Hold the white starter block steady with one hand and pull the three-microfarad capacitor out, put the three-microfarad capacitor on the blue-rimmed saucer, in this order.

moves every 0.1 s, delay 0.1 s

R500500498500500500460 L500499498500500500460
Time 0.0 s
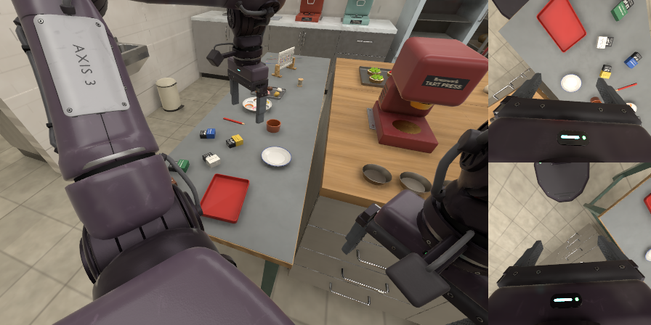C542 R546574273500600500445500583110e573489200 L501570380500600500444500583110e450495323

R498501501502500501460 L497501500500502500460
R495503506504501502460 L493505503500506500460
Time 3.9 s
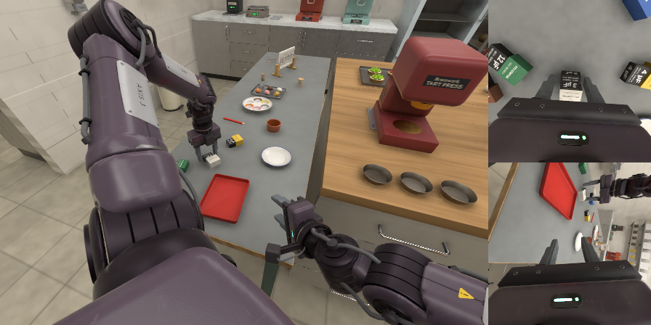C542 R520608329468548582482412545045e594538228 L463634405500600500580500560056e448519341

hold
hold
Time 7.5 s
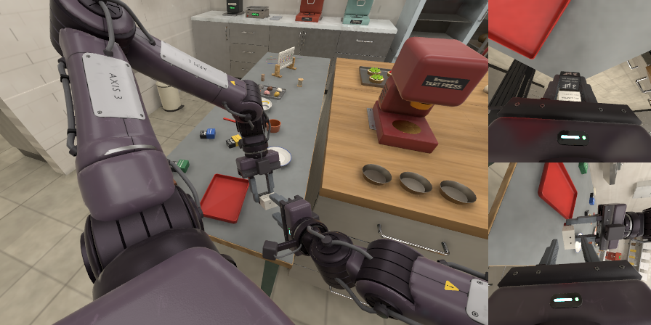C542 R518611333468548582482412545045e591537233 L514618343518588455593500537037e445513337

R494508512e490506513
R496505509
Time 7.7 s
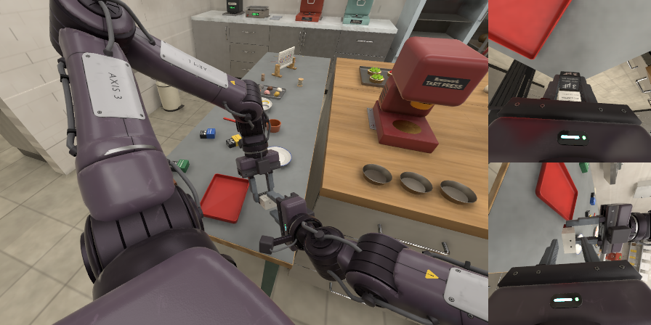C542 R517612336468548582482412545045e588538235 L514618343518588455593500537037e445513337

R497503505
R498501502
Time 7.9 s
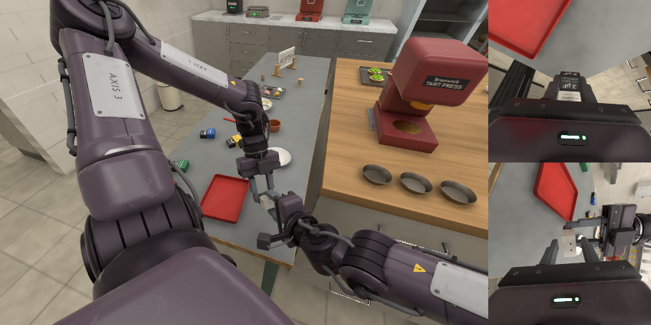C542 R516613337468548582482412545045e587539237 L514618343518588455593500537037e445513337

hold
R500499499
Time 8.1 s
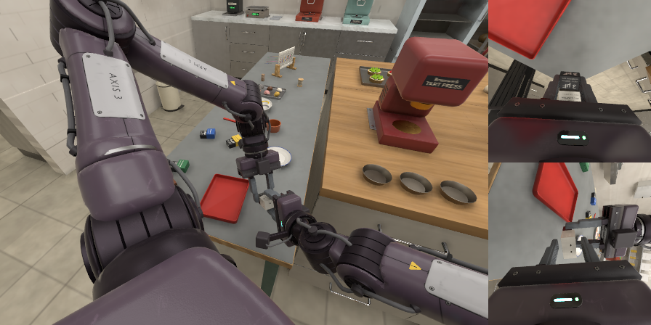C542 R516613338468548582482412545045e587539237 L514618343518588455593500537037e445513337

R500499499500500500460
R500499499500500500460
R500499498500500500460
hold
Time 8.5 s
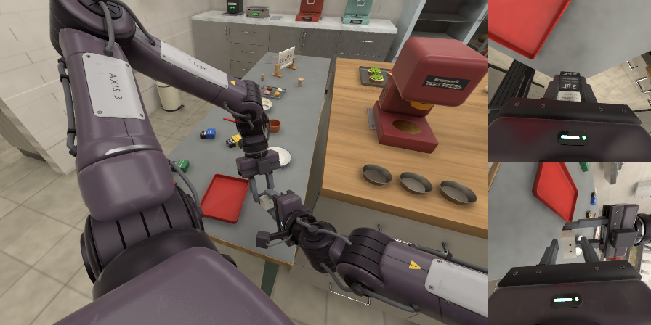C542 R516613338468548581482412545045e587539237 L514618343518588455593500537037e445513337

hold
R500499499501500500464
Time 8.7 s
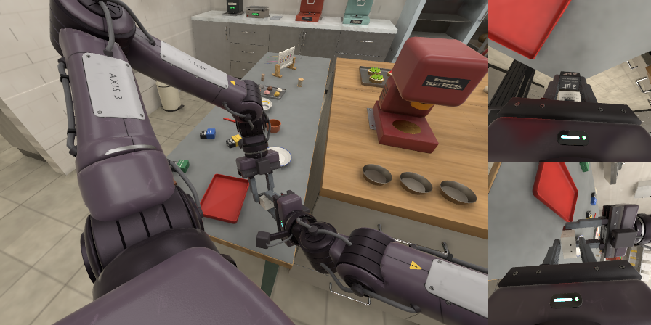C542 R516613337468548581482412545024e587539237 L514618343518588455593500537037e445513337

hold
R500499499500500500500
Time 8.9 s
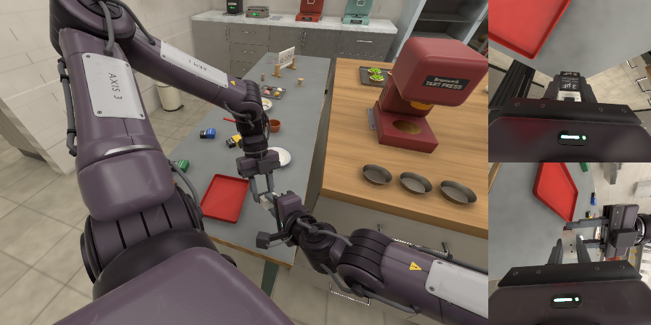C542 R516613338468548582482412545024e587539237 L514618343518588455593500537037e445513337

hold
hold
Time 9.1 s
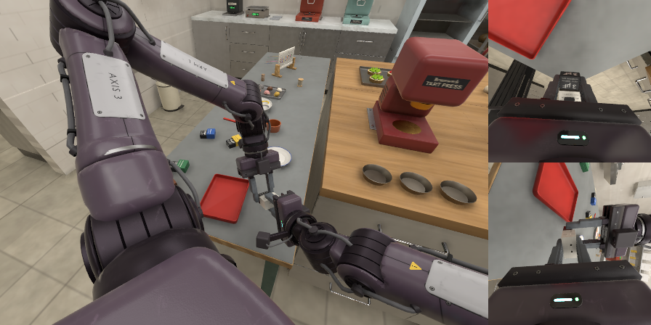C542 R516613338468548581482412545024e587539237 L514618343518588455593500537037e445513337

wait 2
R500499498 L498501502
R500498497 L496504505
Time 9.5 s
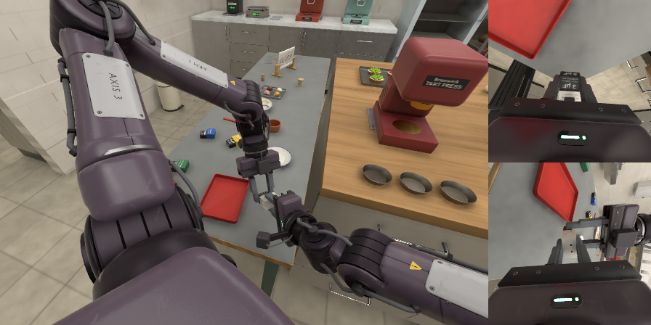C542 R516613338468548581482412545024e587539237 L514618343518587455593500537037e445513337

R501497496 L495506510
R501495494 L493507513
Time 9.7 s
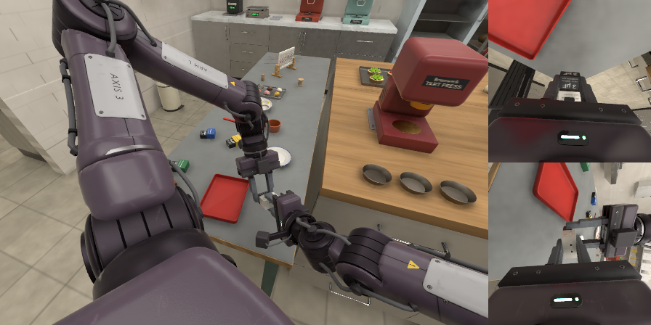C542 R516614338468548581482412545024e587540237 L513619344519586453593500536037e445514338

R502494492 L492508515
R502495492 L495506510
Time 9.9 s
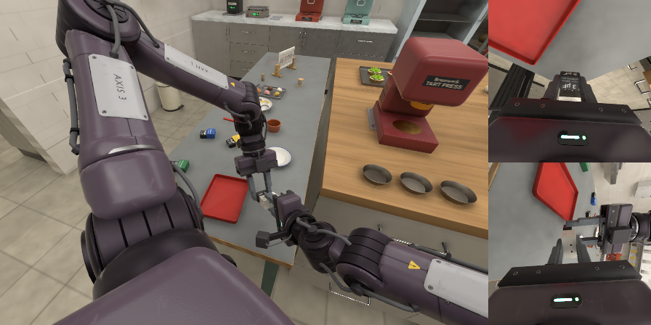C542 R517612336468548582482412545024e588539236 L511622348518588455593500537037e446514338

R501498496 L497503506
R500499497 L497502505
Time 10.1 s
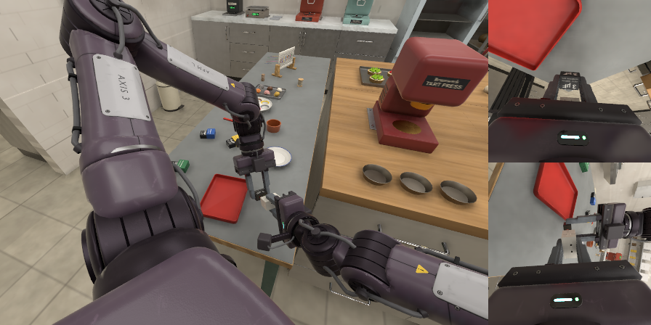C542 R517612336468548582482412545024e588538236 L511622349518588455593500537037e447515339

L498501503
L499500500
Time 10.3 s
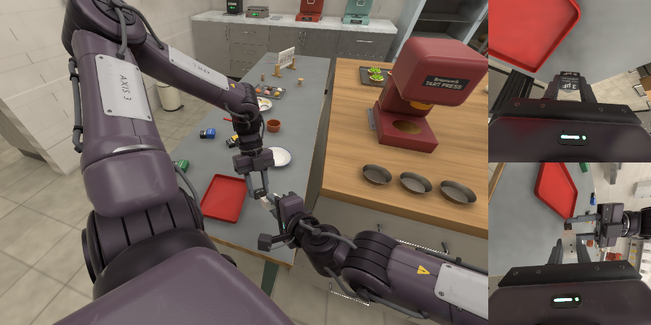C542 R517612336468548582482412545024e588538235 L511623350518588455593500537037e447515339

hold
hold
L499498506
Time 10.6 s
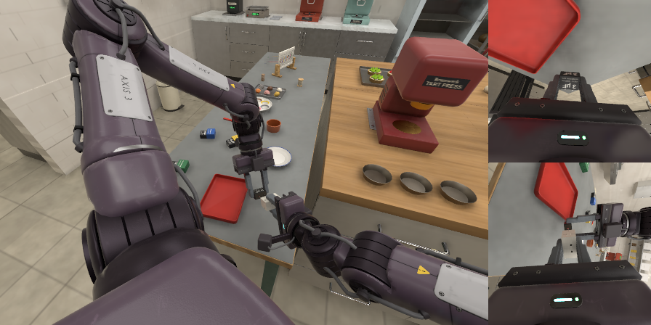C542 R517612336468548582482412545024e588538235 L511623350518588455593500537037e447515339

L500497516501499500500
L506496531504497502500
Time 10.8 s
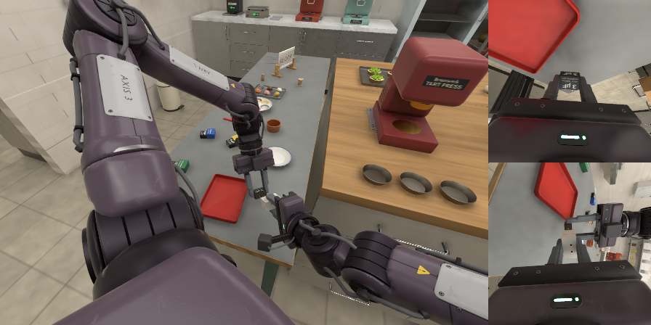C542 R517612336468548582482412545024e588538236 L511622353518588456593500537037e449515340

L513495545508495504500
L518495555513493506500
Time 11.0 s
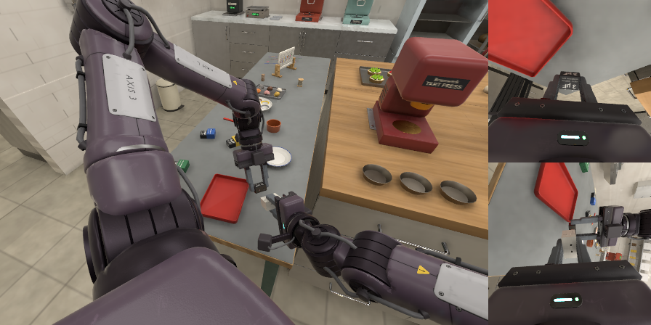C542 R517612336468548582482412545024e588538235 L514622364517591461591501541037e454515341

L521496560517490508500
L523496562519489510500
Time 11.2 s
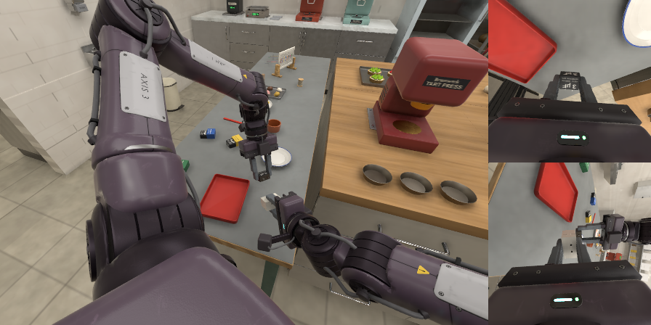C542 R517612336468548581482412545024e588538235 L518621377513595473588501547037e462514343

L524498560519489510500
L522502552516491508500
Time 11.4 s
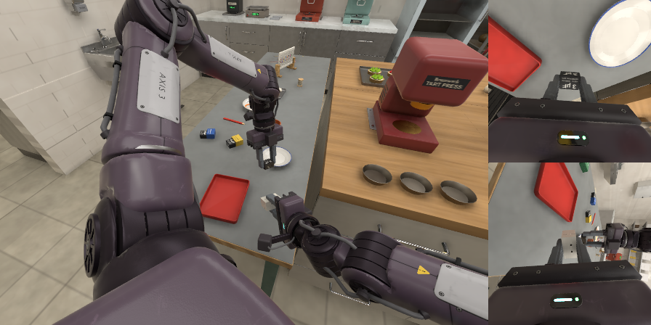C542 R517612336468548582482412545024e588538235 L523621391507599487584501554037e473514344

L518505543512493506500
L513509530508496504500
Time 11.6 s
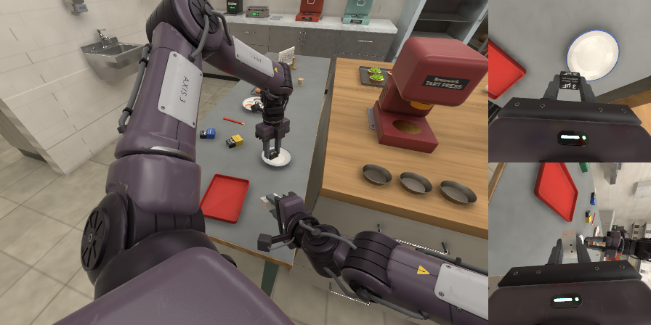C542 R517612336468548582482412545024e588538235 L526622398503600494582501558037e482517345

L508511519504498503500
L504509509502499501500
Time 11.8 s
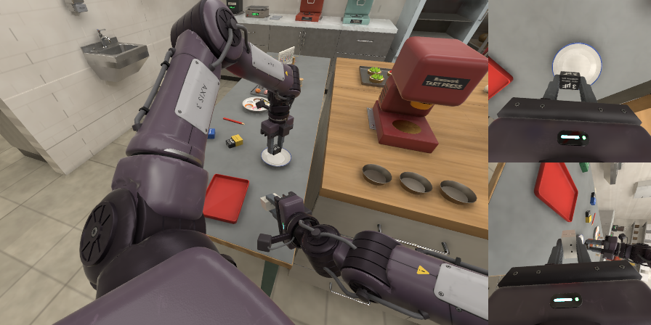C542 R517612336468548582482412545024e588538235 L529625404500600499580500560037e487521345

L501505502
L499501499
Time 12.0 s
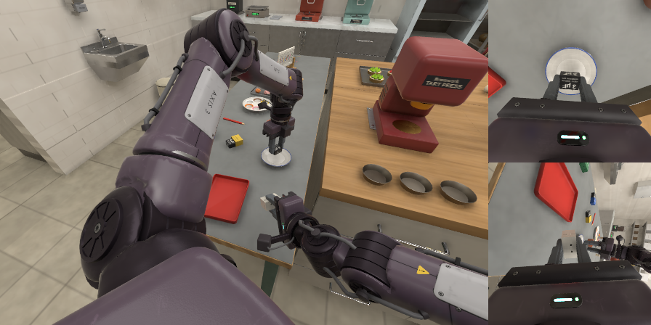C542 R516612336468548581482412545024e588538235 L530627406500600500580500560037e488522345

hold
hold
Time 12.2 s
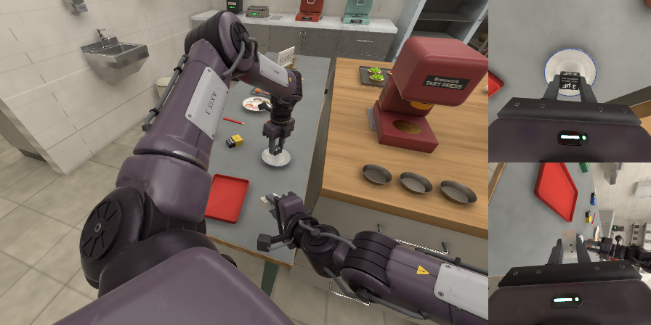C542 R516612336468548582482412545024e588538235 L530627406500600500580500560037e488522346

hold
L499506499
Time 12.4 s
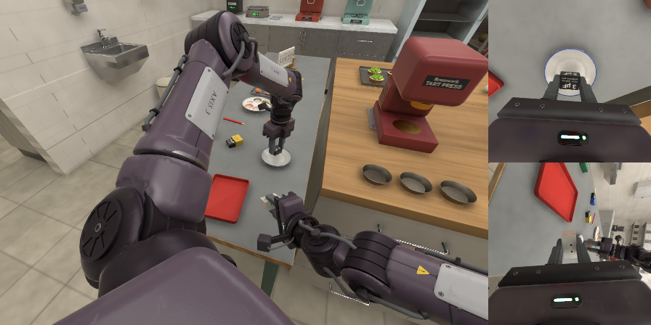C542 R517612336468548582482412545024e588538235 L530627406500600500580500560037e488522346

L499512499
L499513498
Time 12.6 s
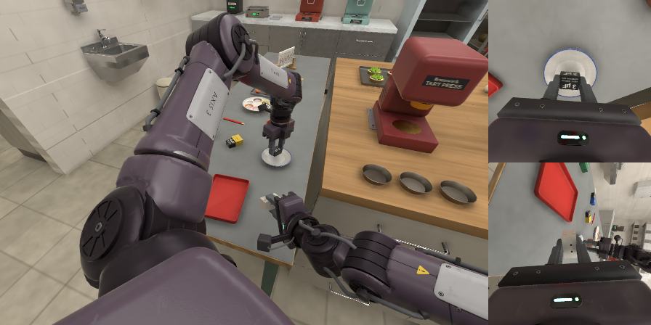C542 R517612336468548582482412545024e588538235 L530631406500600500580500560037e489524346

L500511498
L500507498
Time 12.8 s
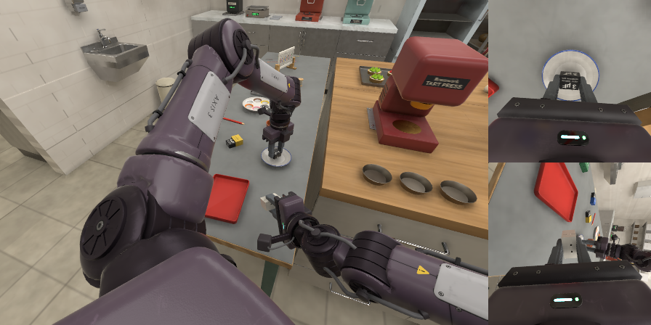C542 R517612336468548582482412545024e588538235 L530633406500600499580500560037e489526347

L500502499501500500515
L499500499
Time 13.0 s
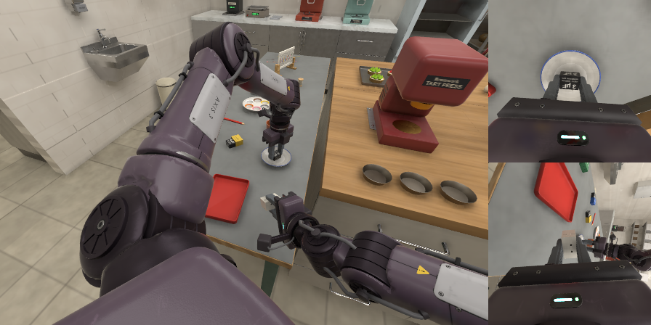C542 R517612336468548582482412545024e588538235 L530634406500600500580500560037e489526347

L499500498500500500500
hold
